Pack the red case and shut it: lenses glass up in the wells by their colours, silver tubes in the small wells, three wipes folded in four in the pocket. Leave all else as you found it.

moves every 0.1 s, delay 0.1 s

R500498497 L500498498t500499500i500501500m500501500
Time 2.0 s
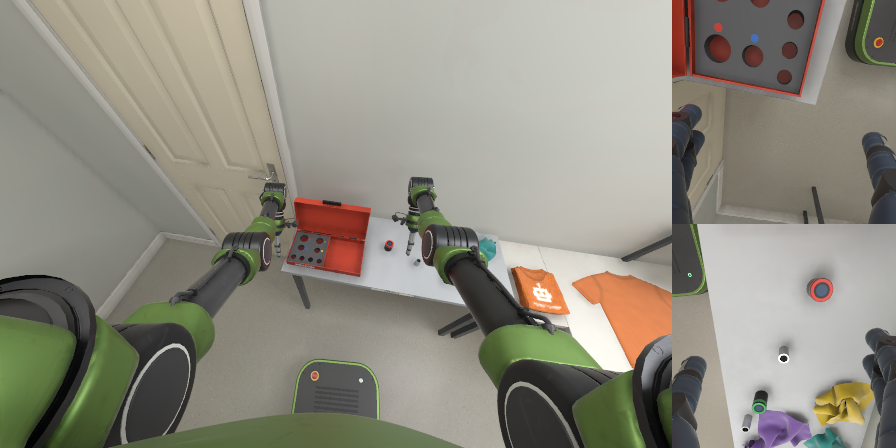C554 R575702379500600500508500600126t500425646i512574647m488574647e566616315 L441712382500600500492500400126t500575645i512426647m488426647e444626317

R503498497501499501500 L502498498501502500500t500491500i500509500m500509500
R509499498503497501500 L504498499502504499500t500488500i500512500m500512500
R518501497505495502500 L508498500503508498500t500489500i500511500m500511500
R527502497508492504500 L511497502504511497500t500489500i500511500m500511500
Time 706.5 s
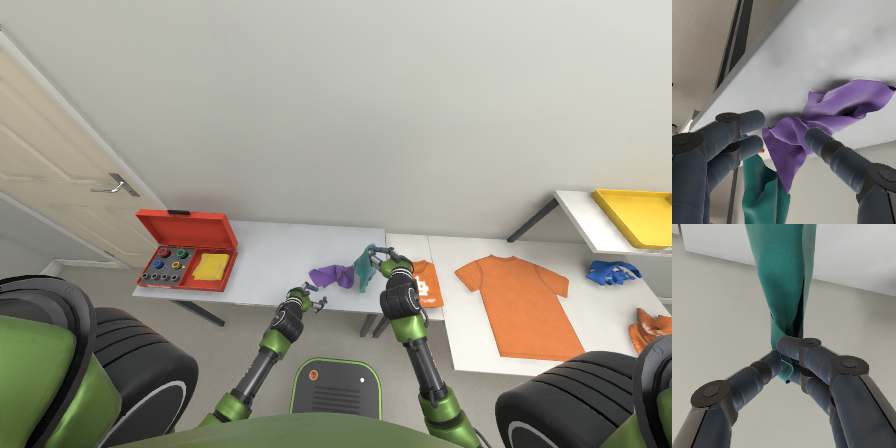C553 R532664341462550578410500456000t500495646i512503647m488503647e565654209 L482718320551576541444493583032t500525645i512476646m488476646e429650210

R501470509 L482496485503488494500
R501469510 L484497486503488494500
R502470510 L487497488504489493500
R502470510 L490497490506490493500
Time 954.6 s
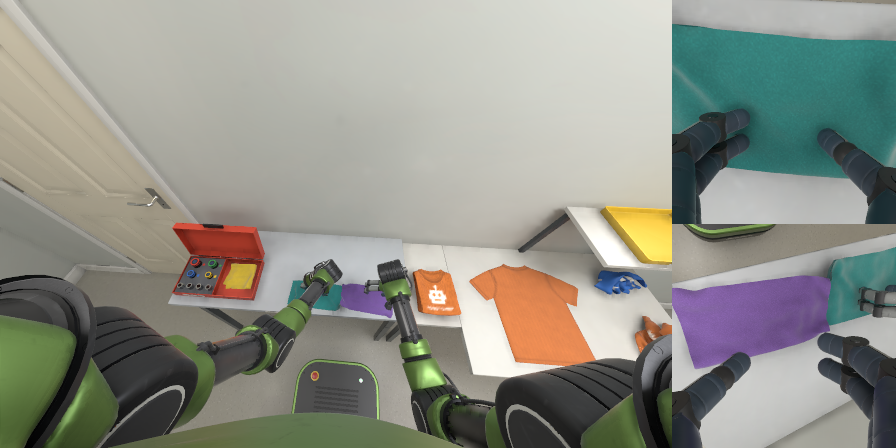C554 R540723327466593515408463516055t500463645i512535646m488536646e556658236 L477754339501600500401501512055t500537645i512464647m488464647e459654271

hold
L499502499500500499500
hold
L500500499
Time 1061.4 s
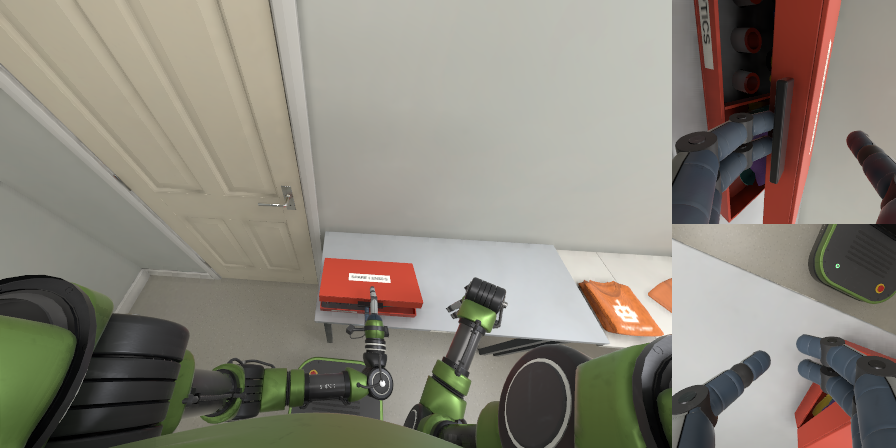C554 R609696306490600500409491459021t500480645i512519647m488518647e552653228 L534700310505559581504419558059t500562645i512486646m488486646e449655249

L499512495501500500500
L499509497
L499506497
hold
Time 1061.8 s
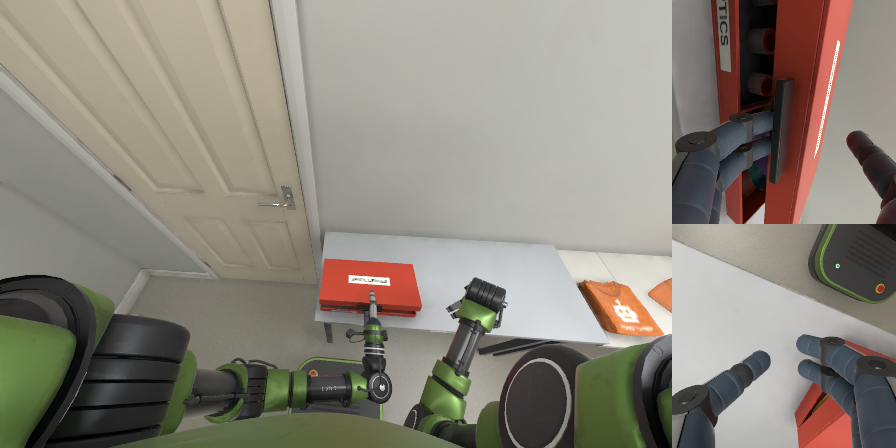C554 R609696306490600500409491459021t500480645i512519647m488518647e551653228 L534705308505557582504418557059t500562645i512486647m488486646e451655249

L499501499
hold
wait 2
L499500499
L499501499
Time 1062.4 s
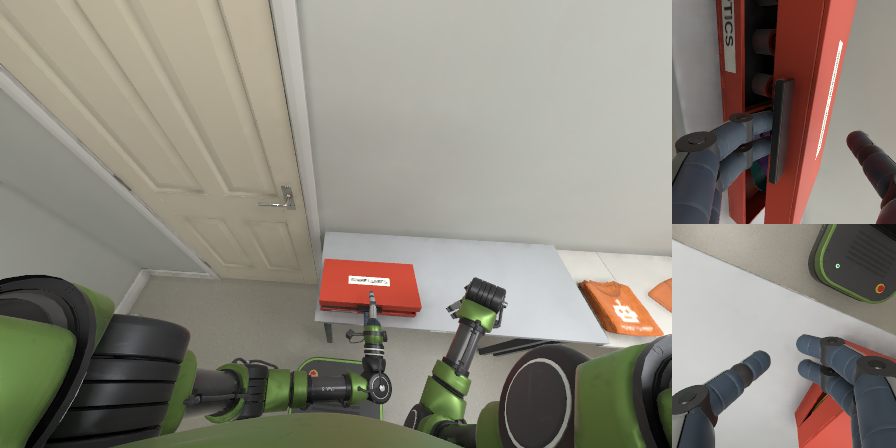C554 R609696306490600500409491459021t500480645i512519647m488518647e551653228 L534705308505558582504418557059t500562645i512485647m488485647e451655249

L499503499
L500504499
L500505498
L500506498
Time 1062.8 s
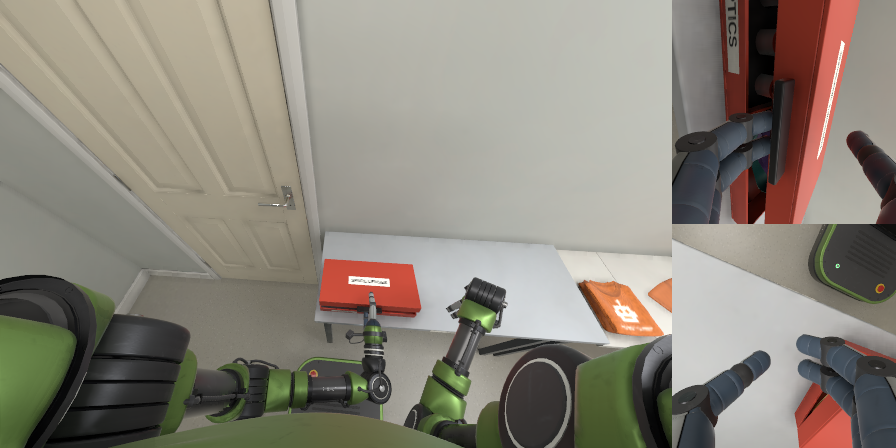C554 R609696306490600500409491459021t500480645i512519647m488518647e551653228 L534707308505558582504418557059t500562645i512485647m488485647e452655249

L499507498
L500507498
L500506499
L500506499
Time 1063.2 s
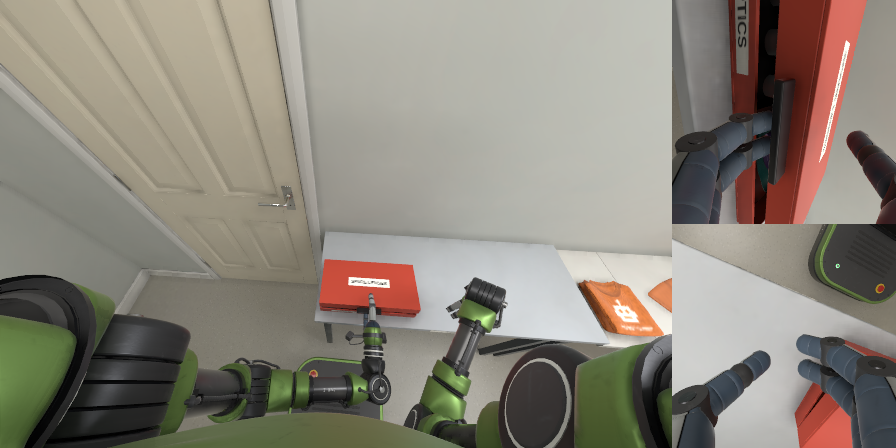C554 R609696306490600500409491459021t500480645i512519647m488518647e551653228 L534710307505557582504418557059t500562645i512485647m488485647e453654249

L499506499
L499507498
L499507498
L499506499
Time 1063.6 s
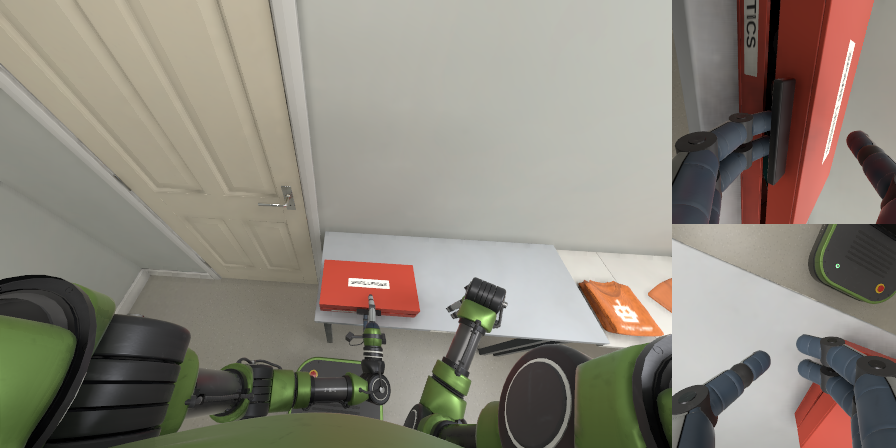C554 R609696306490600500409491459021t500480645i512519647m488518647e551653228 L534712307505557582504418557059t500562645i512485647m488485647e454654249

L499506499
L499506499
L499507499
L499507499
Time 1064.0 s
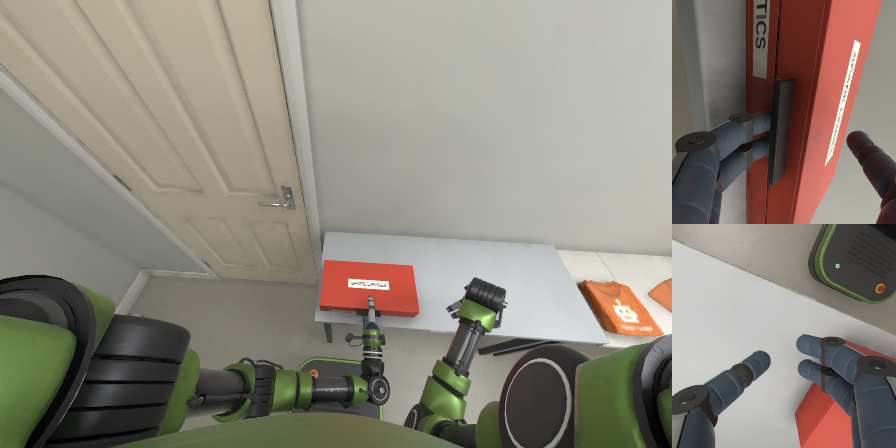C554 R609696306490600500409491459021t500480645i512519647m488518647e551653228 L534715307505557582504418557059t500562645i512486647m488486646e455654249

L499506499
L499505499
L499498499
hold
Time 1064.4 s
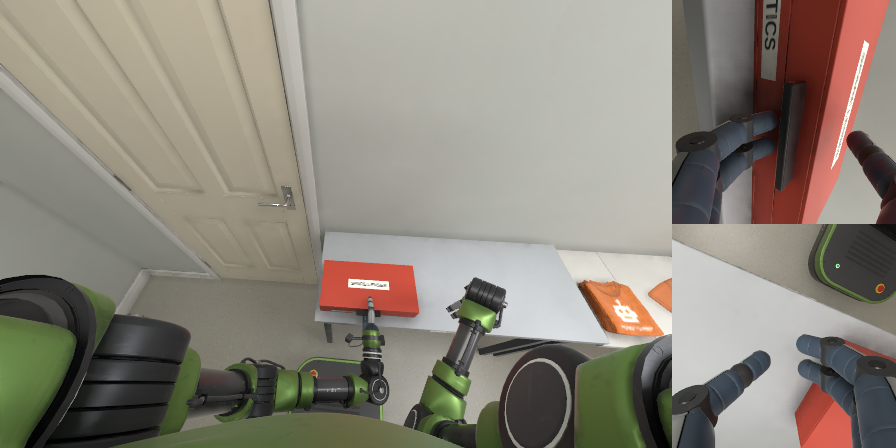C554 R609696306490600500409491459021t500480645i512519647m488518647e551653228 L534717307505557582504418557059t500562645i512486646m488486646e456654249

hold
hold
hold
L499500496
L499500493
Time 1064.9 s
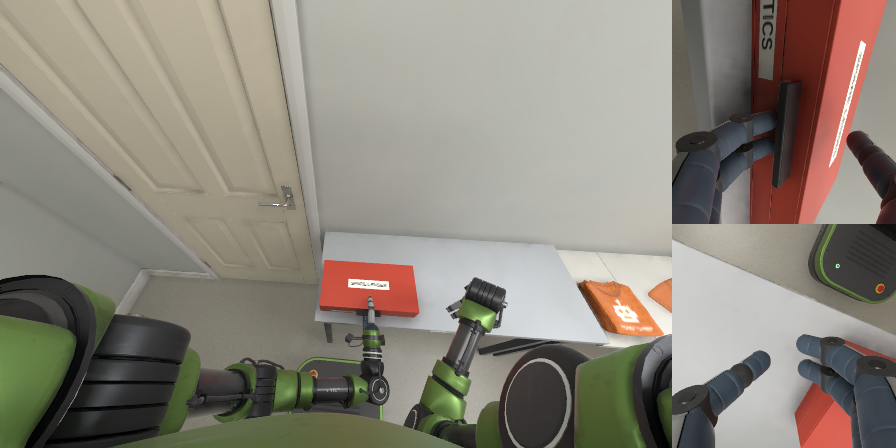C554 R609696306490600500409491459021t500480645i512519647m488518647e551653228 L534716307505558582504418557059t500562645i512486646m488486646e456654249

L499500488
L498500485
L497498484
L495497484
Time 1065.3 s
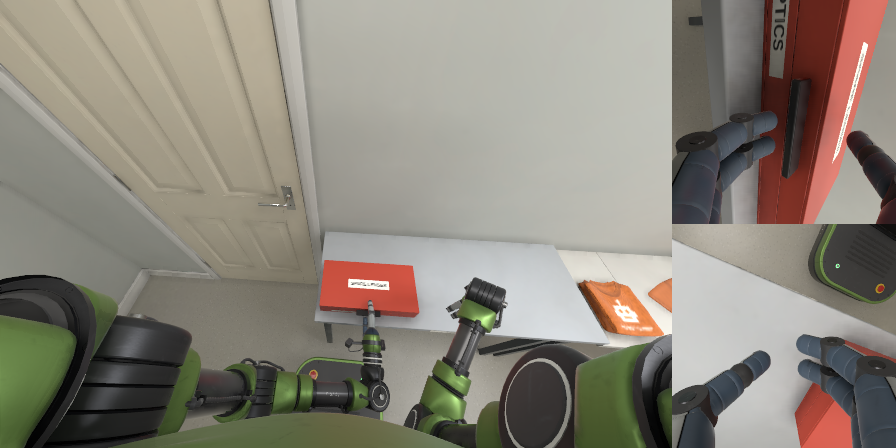C554 R609696306490600500409491459021t500480645i512519647m488518647e551653228 L533716302505557582504418557059t500562645i512486646m488486646e455654249

L496497487
L497497490
L498498494
hold
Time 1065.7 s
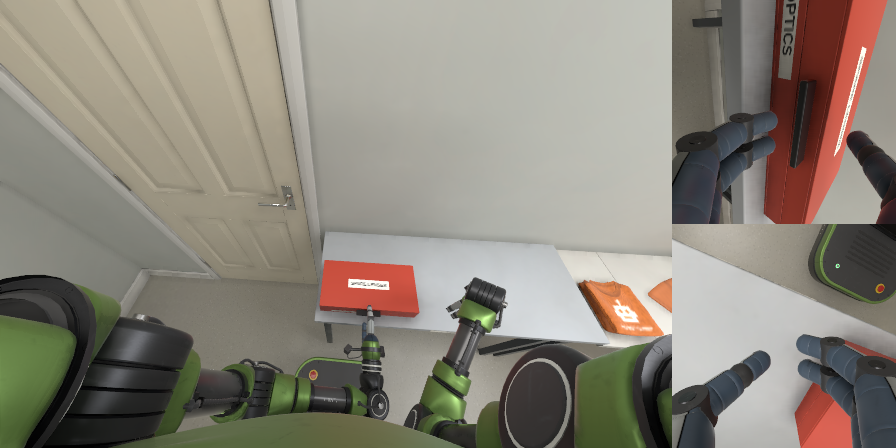C554 R609696307490600500409491459021t500480645i512519647m488518647e552653228 L533715298505558582504418557059t500562645i512486646m488486646e454654249

hold
hold
R500497499t500496500i500505500m500505500 L496496499t500482500i500481501m500481501
R501494499t500487500i500513500m500513500 L491491498499500500500t500489500i500465500m500465500
R502490498t500480500i500521500m500521500 L485485497497500500500t500502500i500464501m500464501
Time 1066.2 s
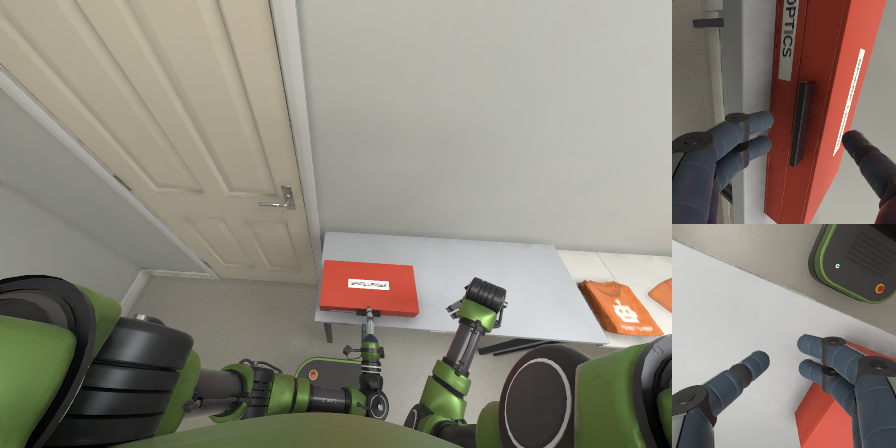C554 R609696306490599500409491459031t500476645i512523647m488523647e551653228 L531713298505558581504418558063t500550646i512470648m488470648e452654249

R503487497t500475500i500525500m500525500 L480480496496500500500t500517500i500464499m500464499
R504484497t500473500i500527500m500527500 L475477496495500500500t500520501i500470499m500470499
R505482497t500473500i500527499m500527499 L471475496495500500500
R505482497500501500500t500474500i500526499m500527499 L469475497495500500500t500509500i500489499m500489499
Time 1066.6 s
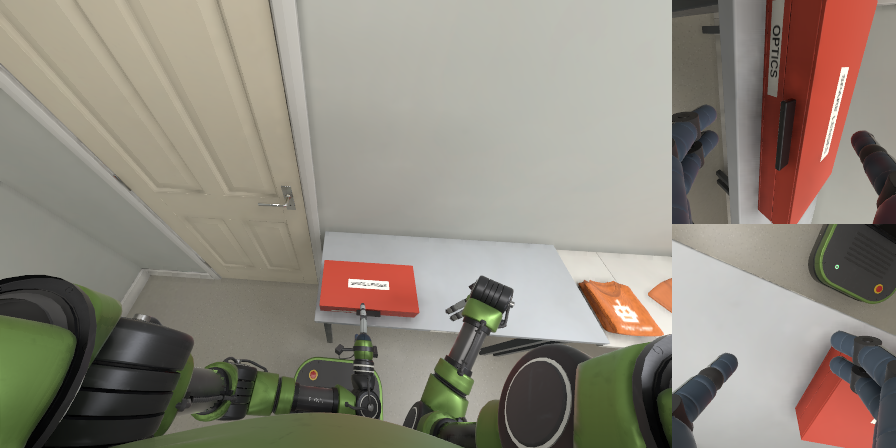C554 R611691306490600501409491459094t500444646i512555647m488555647e552654229 L523706296505563578504422563124t500571646i512430647m488430647e439654250

R504484497500502500500t500485501i500516500m500516500 L469475498495500500500t500504499
R504486498500503500500t500490499i500511499m500511499 L468476499495500500500
R504487498499504500500i500504500m500504500 L467477500495500501500
R504487498499504500500 L466478501495499501500t500501500
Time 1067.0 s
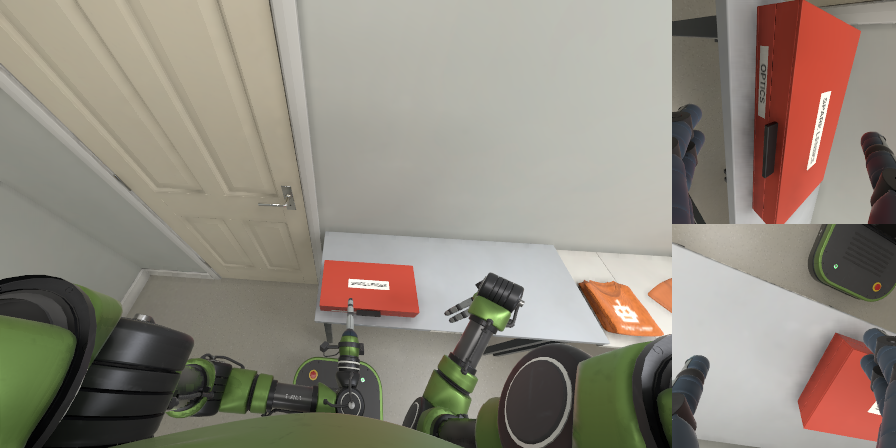C554 R612685305490599501408491462126t500426646i512573646m488574646e553654231 L512697296505568573504427568126t500574646i512426647m488426647e425651252

R504487497500504500500t500499500 L467478501495499501500
R504487498500504500500 L467478501495500500500
R504487498500504500500 L467478501495500500500
R504486498500503500500 L466478501495500500500
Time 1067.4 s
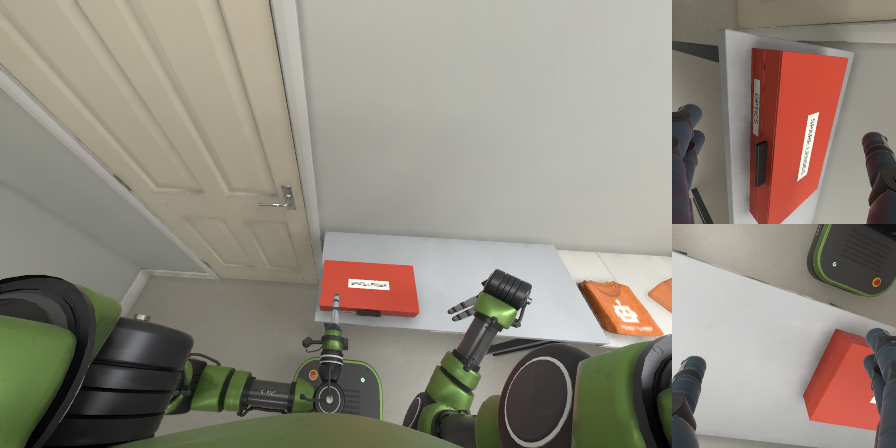C554 R614681304490599501406491467126t500425645i512574647m488574647e555654233 L500690296505573568505432573126t500575646i512426647m488426647e412646252

R504487497499503500500 L467478501495500501500
R504488497499503500500 L470480500495500501500
R504490498499503500500 L474483500496499501500
R503492499500503500500 L481487500497499500500
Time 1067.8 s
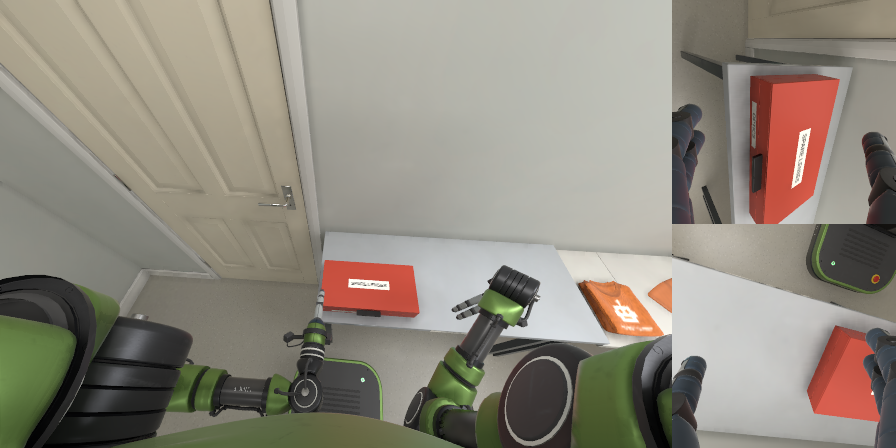C554 R615677304490599501405491470126t500425646i512574647m488574647e556654235 L490683296505577563505436577126t500575646i512426647m488426647e403642252

R502494499 L487491500498500500500
L493495500
hold
hold
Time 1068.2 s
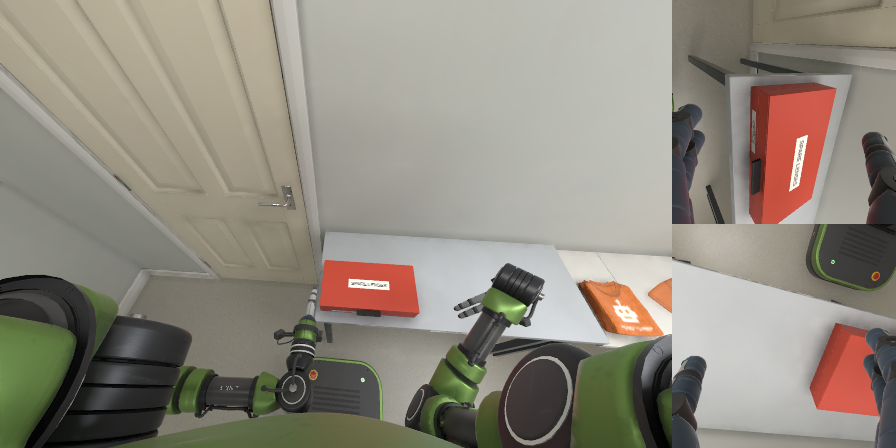C554 R616675304490599501404491472126t500425646i512574647m488574647e557654237 L485680297504579561505438579126t500575646i512426647m488426647e397638250

L500499499
hold
hold
hold
R501500499 L501500499
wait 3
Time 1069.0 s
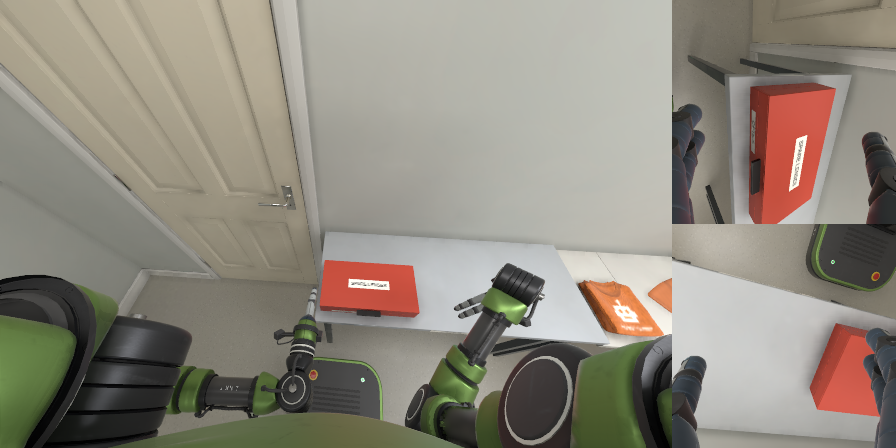C554 R616675304490599501404491472126t500425646i512574647m488574647e557654237 L486680297504579562505438578126t500575646i512426647m488426647e397638250

hold
hold
hold
hold
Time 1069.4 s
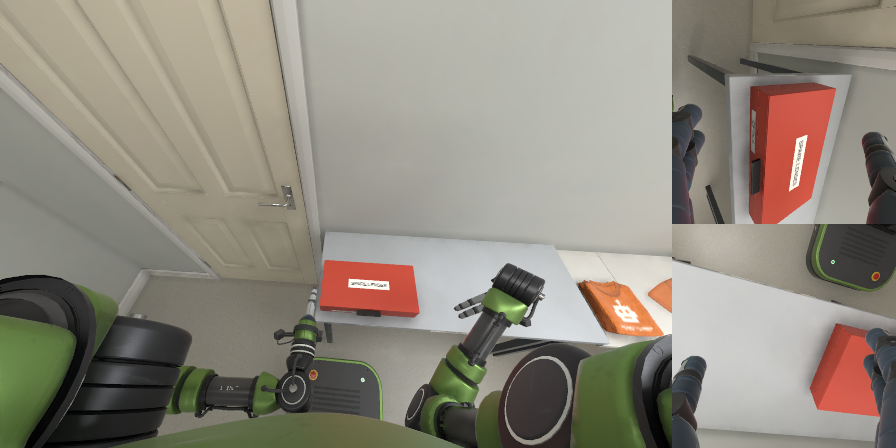C554 R616675304490599501404491472126t500425646i512574647m488574647e557654237 L486680297504579562505438578126t500575646i512426647m488426647e397638250

hold
hold
hold
hold
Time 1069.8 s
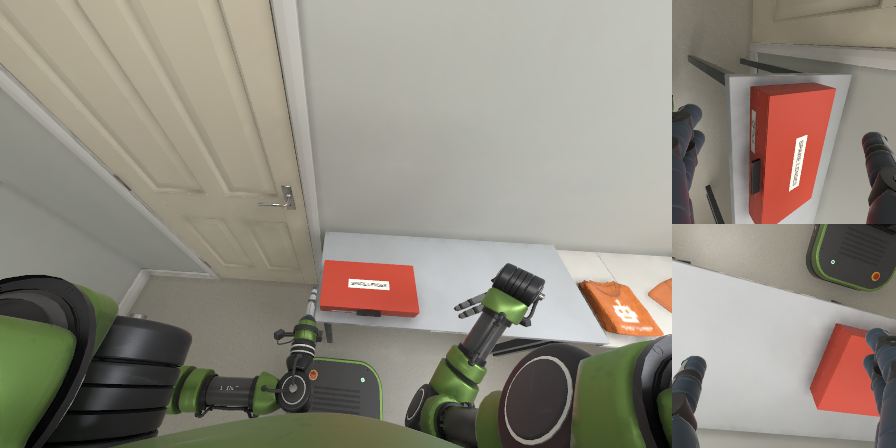C554 R616675304490599501404491472126t500425646i512574647m488574647e557654237 L486680297504579562505438578126t500575646i512426647m488426647e397638250

done
